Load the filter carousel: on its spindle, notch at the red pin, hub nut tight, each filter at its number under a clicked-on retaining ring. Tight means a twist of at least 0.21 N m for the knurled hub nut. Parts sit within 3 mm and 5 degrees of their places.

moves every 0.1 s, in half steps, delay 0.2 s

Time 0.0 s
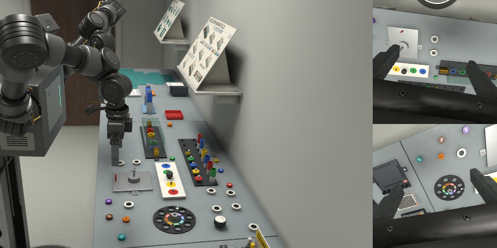C522 R460639503500600500492500600110e412547465 L430625599500600500492500600110e427548663

hold
R500496500 L500496500
R500488500e500488500 L500488500e500488500
R500474500e500474500 L500474500e500474500
R499462502e500462500 L500462500e500462500
R497452500e497456500 L499452502e497456500
R500446500e494452501 L499446502e494452501
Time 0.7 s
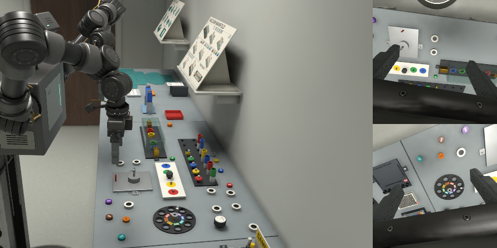C522 R460636503500600500492500600110e412545465 L430623599500600500492500600110e426546663

R500450500e497454500 L500450500e497452500
R500456500e500456500 L500456500e500456500
R500458500e500456500 L500458500e501458498
R500456500e499456502 L500456500e500456500
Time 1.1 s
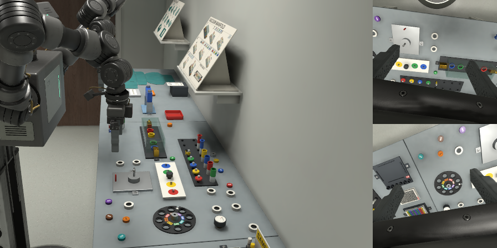C522 R460626503500600500492500600110e411536465 L430612599500600500492500600110e425536663

R500454500e500456500 L500454500e500456500
R500456500e501456498 L497458500e500456500
R500458500e503456500 L497458500e503456500
R500456500e500454500 L500456500e500456500
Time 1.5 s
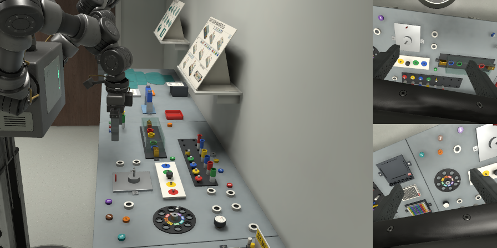C522 R460616503500600500492500600110e411524465 L430602599500600500492500600110e425525663

R500454500e500454500 L503454500e500454500
R500456500e500456500 L500456500e500456500
R499456502e500456500 L500456500e500456500
R500458500e500456500 L499458502e500458500
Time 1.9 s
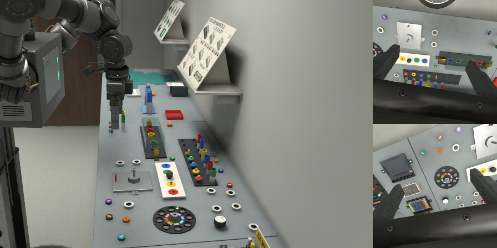C522 R460607503500600500492500600110e411515465 L430593599500600500492500600110e426516663

R500456500e500456500 L500456500e500456500
R500462500e504458498 L500462500e503460500
R499472502e507464498 L500472500e508464499
R500486500e507480498 L500486500e506480499
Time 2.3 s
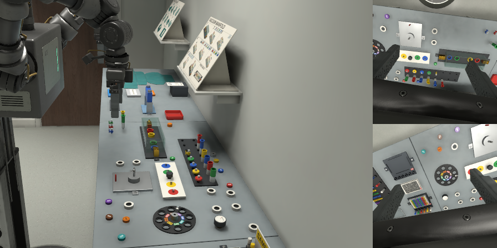C522 R460599503500600500492500600110e411508465 L430585599500600500492500600110e426509663

L500494500
hold
hold
hold
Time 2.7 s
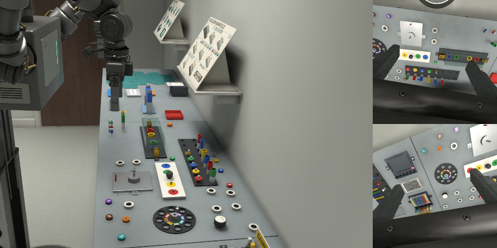C522 R460595503500600500492500600110e412504465 L430582599500600500492500600110e427504663

hold
R500498500
R502498497501502498500
R506498489505504496500
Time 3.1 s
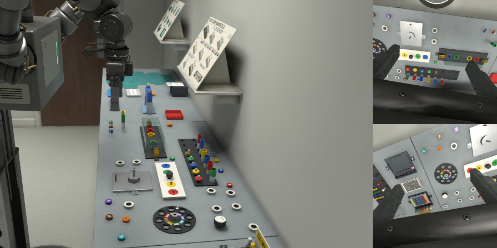C522 R460595503500600500492500600110e412504465 L430582599500600500492500600110e426504663

R509498482508504493500e481508476
R512496474510506490500e473510470
R515496466512508487500e467516461
R517498460515510486500e460526450
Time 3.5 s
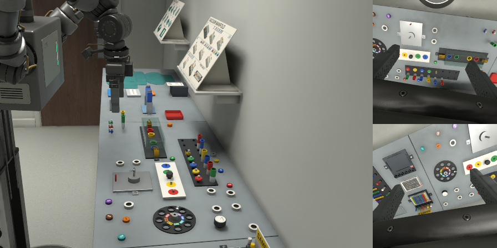C522 R462595500503600504494497600110e410505462 L430582599500600500492500600110e426504663

R522500454519512484500e454534444
R524504451521514481500e449544438
R525510446523516479500e448554432
R525516446525514479500e448566429
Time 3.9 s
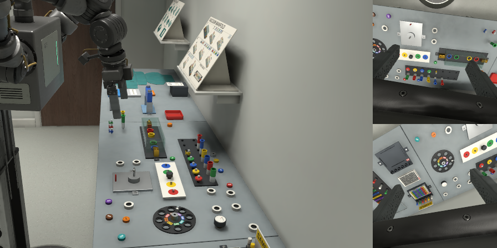C522 R466595490516597517502483599110e400512449 L430582599500600500492500600110e426504663

R526524447527514477500e448580429
R530532453528514476500e451592432
R531542461529516477500e459604435
R536552472532514477500e471618441
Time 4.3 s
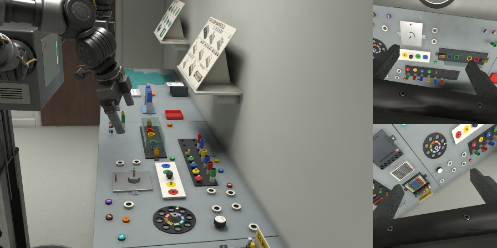C522 R471600480533589532507464593110e390528435 L430582599500600500492500600110e426504663

R539564484531512478500
R538576499529510481500e494632461
R538588516525506486500e513640472
R531598535522500494500e527634483
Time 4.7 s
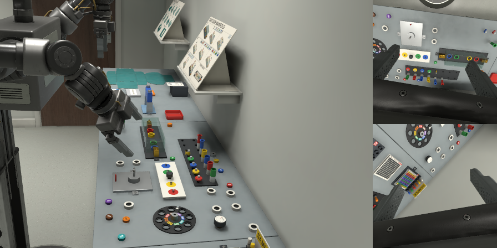C522 R478610476547576545508445583110e385546426 L430582599500600500492500600110e426504663

R524606555516494502500
R515610571510488507500e554606508
R504612582503480510500e564594518
R498602593497474510500e577580527
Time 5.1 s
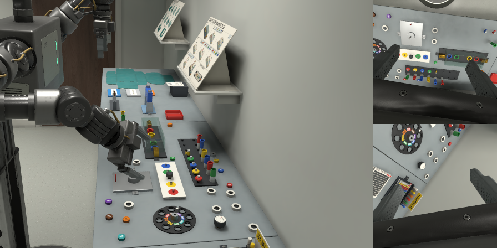C522 R484634486547567557505433574110e393579423 L430582599500600500492500600110e427504663

R492598601494468511500e588566535
R489586602490464510500e595550543
R487576598486462509500e600532549
R485568591481460506500e600518554
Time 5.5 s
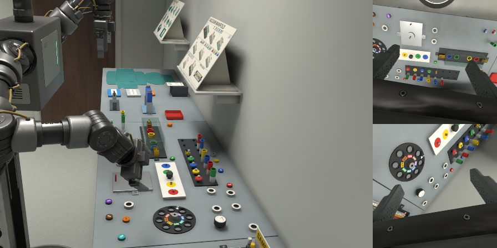C522 R484652503532571563495435576110e406591428 L430582599500600500492500600110e426504663

R485560581478458503500e599504558
R484550565474456501500e596490561
R487542548470458500500e591476562
R493534530468460499500e582472563
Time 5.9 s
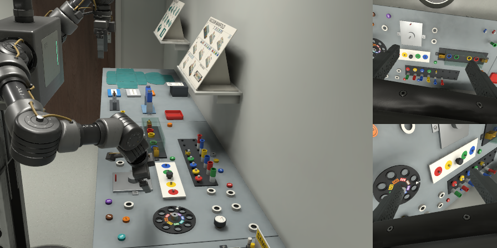C522 R481666522509581557471447580110e431594441 L430582599500600500492500600110e426504663

R499526514468462496500e575464563
R506520499466464495500e566450559
R510512487465466494500e559448558
R514504478468470493500e553448556
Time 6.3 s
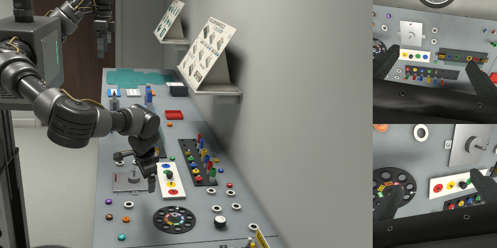C522 R480672526498592539449466579110e446587454 L430582599500600500492500600110e426504663

R517498473470474493500e543450549
R521496468470478493500e534456545
R521490468473482493500e529456541 Le499500502
R520488470476484495500e522460534
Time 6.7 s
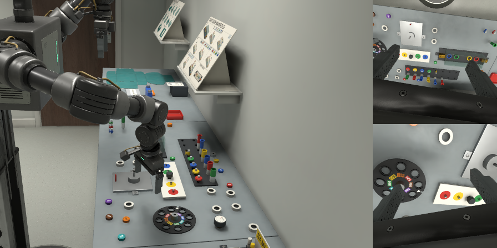C522 R484672521497599517433486573110e455577464 L430582599500600500492500600110e426504663

R517488473481488496500e516470529
R515488479485492496500e512476524
R511492486490494497500e508480516
R504496491
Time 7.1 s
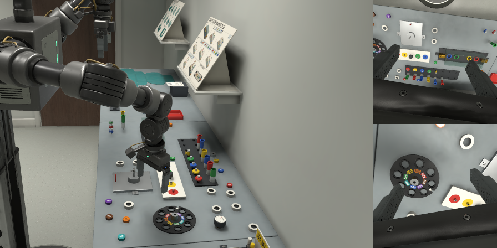C522 R488670515499600503426498567110e458570470 L430582599500600500492500600110e426504663

hold
hold
hold
R512516501498500499460
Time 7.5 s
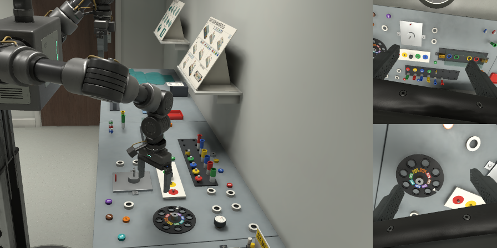C522 R489670514500600500425500566110e459569471 L430582599500600500492500600110e426504663

R529534501498500499460
R549558501500500500460
R563574499500500500460
R568586498500500500460
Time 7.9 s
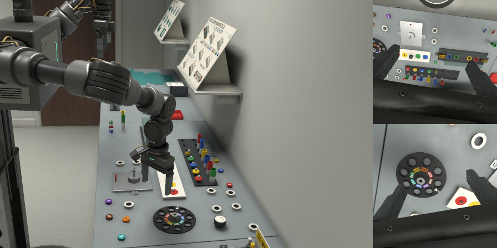C522 R494676514500600500425500566085e461573474 L430581599500600500492500600110e426504663

R567584500500500500472
R550568500
R532548501
R514526501
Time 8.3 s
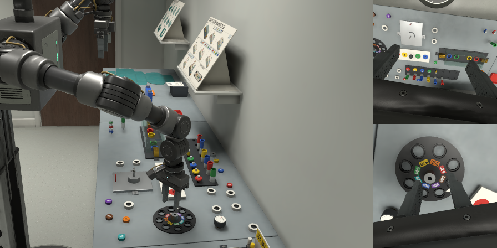C522 R506692514499600500425499566042e465586486 L430582599500600500492500600110e426504663

hold
hold
hold
hold
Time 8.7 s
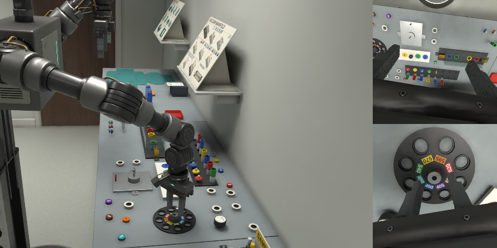C522 R508695514500600500425500566042e466589489 L430582599500600500492500600110e426504663

R503518500
R503534500
R500538500e500522517
R500524500
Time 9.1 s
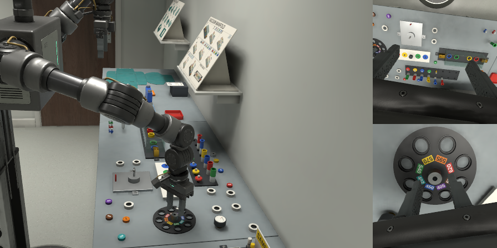C522 R508698514500600500425500566042e466590489 L430582599500600500492500600110e426504663

R500512500
hold
R500500500
R500500500500500500473
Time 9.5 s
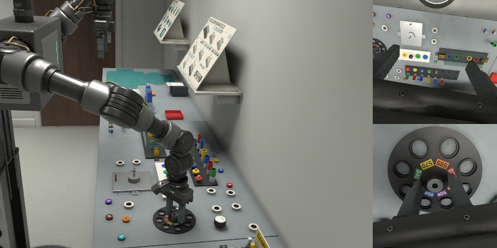C522 R509702514500600500425500566042e466594492 L430582599500600500492500600110e426504663

hold
R500500500
hold
hold
hold
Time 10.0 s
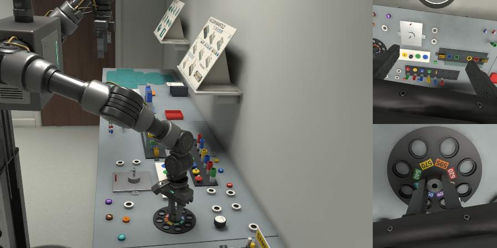C522 R509702514500600500425500566023e466594492 L430582599500600500492500600110e426504663

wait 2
R500490500
R500480500500498500500
R500464500501484498500
R497454500500468500500
R496440505500460500500
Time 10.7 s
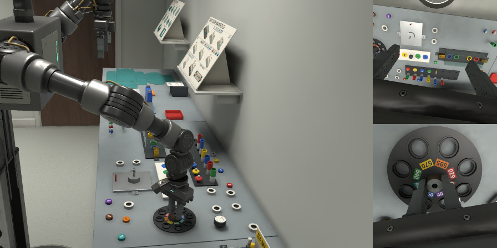C522 R509701514500600500425500566023e466592491 L430582599500600500492500600110e426504663

R490434513500460500500e501454481
R482436524500458500500
R473448533500458500500
R465462544500458500500
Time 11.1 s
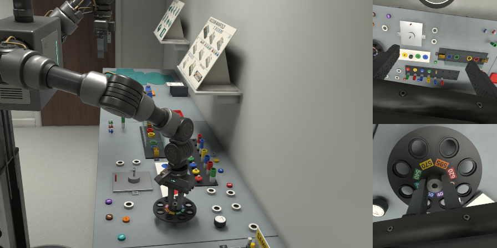C522 R507688515500600500409500542023e466581486 L430582599500600500492500600110e426504663

R460476550500460500500
R457488558499460502500
R457496558499460502500
R456500557500458500500
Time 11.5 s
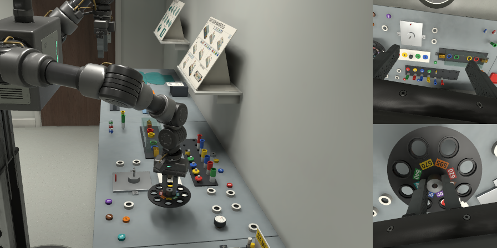C522 R501682523501600500401501517023e466576487 L430582599500600500492500600110e426504663

R457500555500458500500
R457498555502458501500e508488533
R457498555502460501500
R456498557500460500500
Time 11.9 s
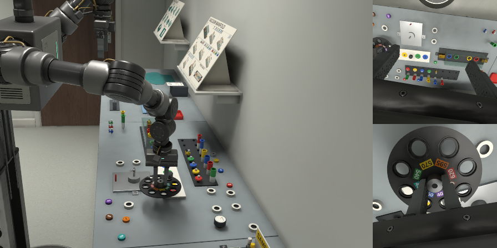C522 R492681536500600500401500484023e468574494 L430582599500600500492500600110e426504663

R456500557500460500500e507514530
R458500556500460500500e508518533
R457500555500460500500
R457498555500458500500
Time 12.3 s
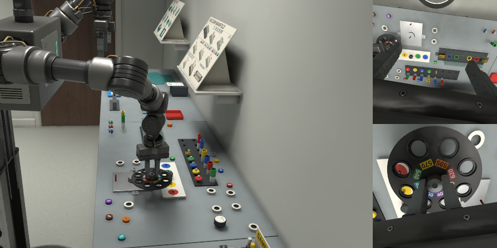C522 R483681548500600500410500457023e469575501 L430582599500600500492500600110e426504663

R457500555500458500500
R456500557500460500500
R457502555500460500500
R462504549500460500500
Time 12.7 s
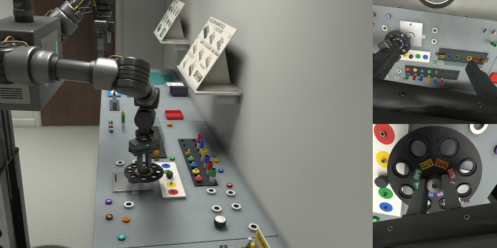C522 R474681559500600500426500432023e471576511 L430582599500600500492500600110e426504663

R467506541502460501500
R477508528502460501500
R487508518500462500500e500498530
R494506508500474500500e500496520
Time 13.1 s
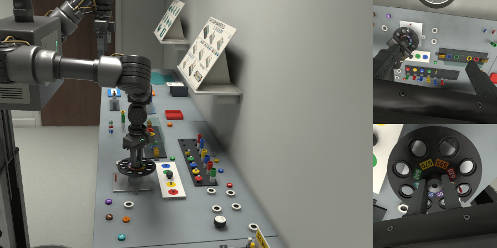C522 R467682568500600500446500416023e471576518 L430582599500600500492500600110e426504663

hold
hold
hold
hold
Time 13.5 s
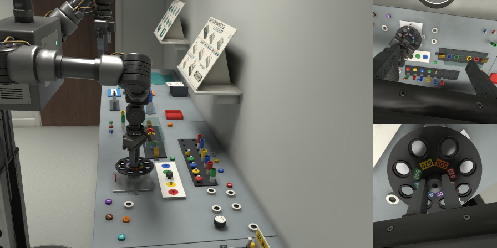C522 R465683570500600500462500407023e471576522 L430581599500600500492500600110e426504663

R497502500
R497504500
R497508500
R500508500
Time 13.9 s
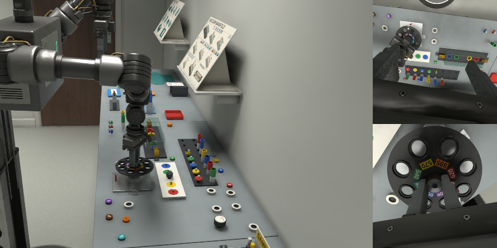C522 R465684570500600500462500407023e471577522 L430582599500600500492500600110e426504663

R500510500
R500512500
R498516499
R498518499
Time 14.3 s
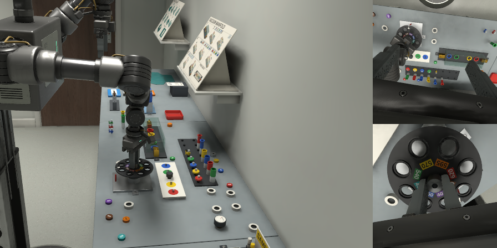C522 R465686570500600500462500408023e471578522 L430582599500600500492500600110e426504663

R500512500
hold
R500500500
hold
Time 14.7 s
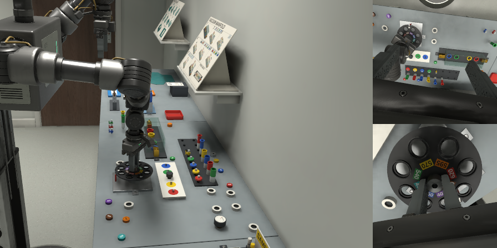C522 R465689570500600500462500407023e470581522 L430582599500600500492500600110e426504663

hold
R500506500
R500516500
R500520500
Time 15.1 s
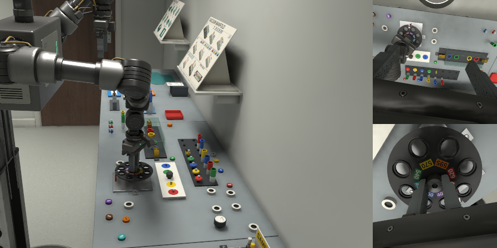C522 R465689570500600500462500408023e470581522 L430582599500600500492500600110e426504663

R500520500e498524496
R500516500e498526493
R500512500e498524493
R500508500
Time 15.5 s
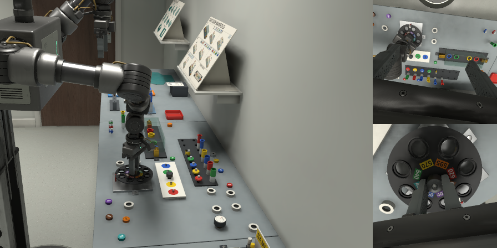C522 R465694570500600500462500408023e470586522 L430582599500600500492500600110e426504663

R500506500
R500504500
hold
hold
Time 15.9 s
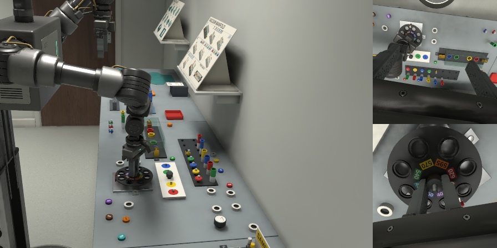C522 R465695570500600500462500408023e470588522 L430582599500600500492500600110e426504663

R500502500500500500513
hold
hold
hold
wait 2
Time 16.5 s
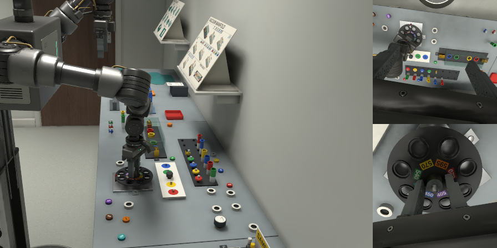C522 R465695570500600500462500408036e470588522 L430582599500600500492500600110e426504663

R498488499
R498470499
R503450492
R507434478
R513438452
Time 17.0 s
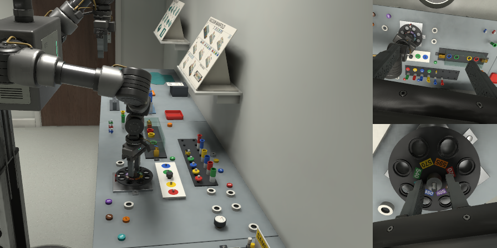C522 R465693570500600500462500408036e470586521 L430582599500600500492500600110e426504663

R521460421
R525484399
R527496393e489480404
R523498408
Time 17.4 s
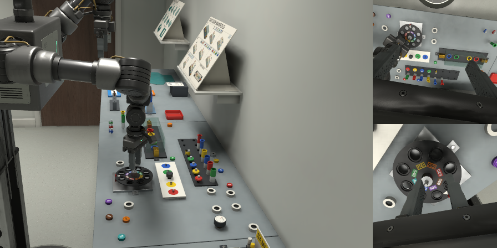C522 R468681561500600500462500408036e471577511 L430582599500600500492500600110e426504663

R517498433
R511498461
R505498484
hold
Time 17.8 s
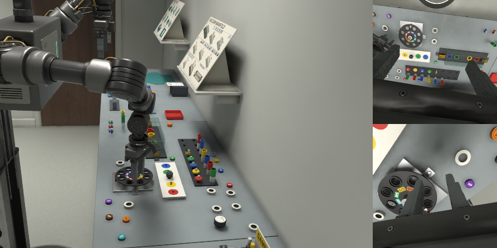C522 R472681541500600501462500408036e468574492 L430582599500600500492500600110e426504663

hold
hold
hold
R500500500 B500500494
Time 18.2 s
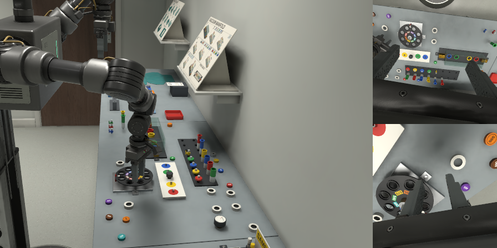C522 R473681540500600500462500408036e467574492 L430582599500600500492500600110e426504663

B500500485
B500500472
B500500461
R499500494500502500500 B500500451
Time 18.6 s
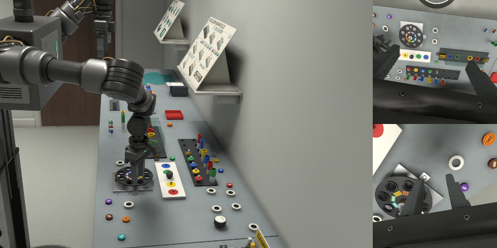C522 R472681537500600500459500409036e464574487 L430582597500600500494500600110e430504660

L499500494 B500500443
B500500435
B500500427
R498500499 B500500422
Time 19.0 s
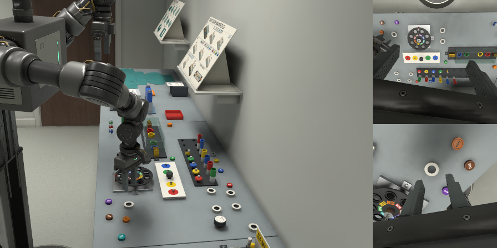C522 R466681522500600500448500415036e453574476 L432582587500600500507500600110e438504651

B500500420
B500500419
L498500499 B500500418
B500500420
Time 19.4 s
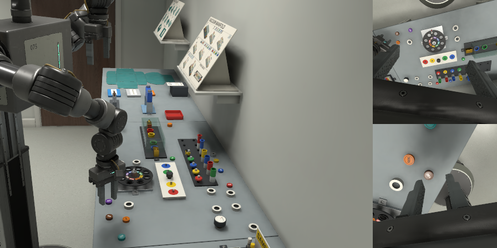C522 R448681496500600500428500430036e420574452 L431582567500600500531500595110e455504624

B500500421
B500500428
B500500434
B500500441
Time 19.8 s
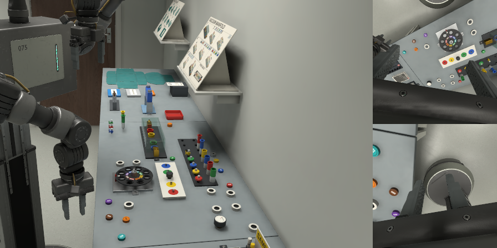C522 R426681476500600500414500449036e390574440 L426582549500600500552500585110e462504600

B500500450
B500500461
R503500502 B500500472
L502500504 B500500483
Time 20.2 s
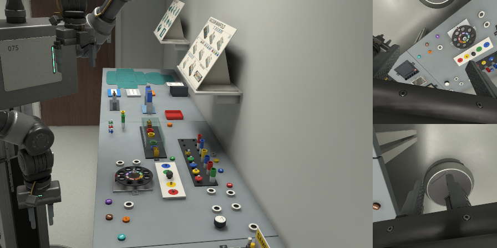C522 R408681466500600500407500463036e369574436 L420582538500600500565500576110e464504584

R505498504 L504500505 B502500494
R503498502 B510500499
B524500501
B540500501
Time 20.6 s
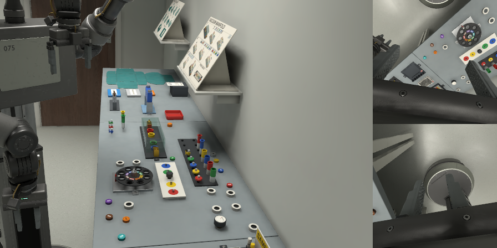C522 R404681464500600500406500467036e366574435 L419582535500600500568500573110e465504580

B552500501
B559500500
B559500500
B556500501
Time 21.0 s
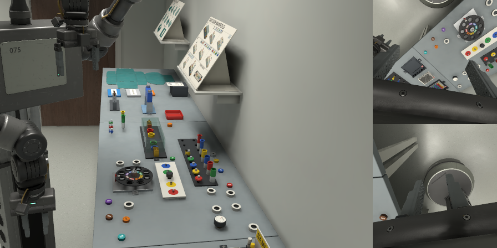C522 R417680452500600500406500467036e380574421 L431581524500600500568500573110e480504566

B548500501
B537500500
B521500500
B508500501
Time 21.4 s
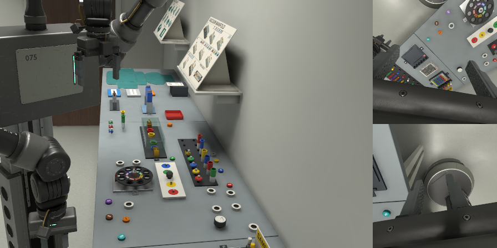C522 R432681438500600500406500467036e393574410 L447582509500600500568500573110e492504555

B500500505
L491496508 B499500511
B499500519
B500500525
